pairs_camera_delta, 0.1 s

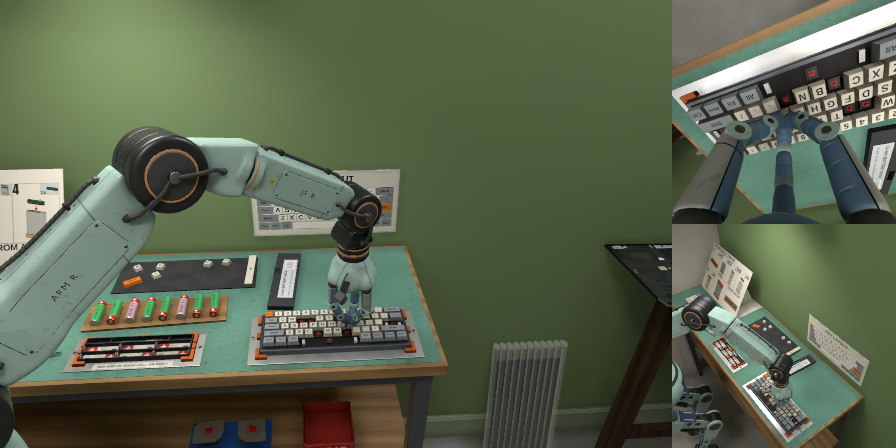R 30 186 1002, -1 87 50, -71 -36 61, 0, tips 0 -8 147, 7 4 148, -7 4 147. Base. Camera 716, 1 -86 -50

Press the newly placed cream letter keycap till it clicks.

position x=+0 y=+7 z=+4 grip=+1 thumb thumb_x=+0 thumb_y=+5 thumb_z=-3 index index_x=-7 index_y=-4 index_z=-4 middle middle_x=+6 middle_y=-4 middle_z=-4
